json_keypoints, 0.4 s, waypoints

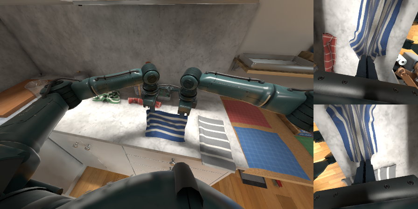R 476 -31 1050, 10 0 -99, 99 -6 10, 3. L 484 118 1048, 10 0 -100, -99 4 -10, 2. Base. Head 12 42. Camera 111 17 1431, 73 15 -67, 21 -98 0
{"right": {"points": [463.1, -30.6, 1168.9, 464.3, -30.0, 1048.4, 487.0, -31.3, 1050.8]}, "left": {"points": [472.4, 117.8, 1167.2, 473.3, 118.6, 1046.7, 495.3, 117.7, 1048.9]}, "base": [0.0, 0.0, 0.000], "head": [0.209, 0.734]}

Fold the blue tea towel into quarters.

{"right": {"points": [474.5, -58.0, 1198.1, 482.2, -57.8, 1077.8, 505.6, -58.4, 1081.7]}, "left": {"points": [480.3, 90.8, 1196.3, 487.1, 91.8, 1075.9, 510.3, 91.5, 1079.5]}, "base": [0.1, 0.2, 0.000], "head": [0.211, 0.733]}
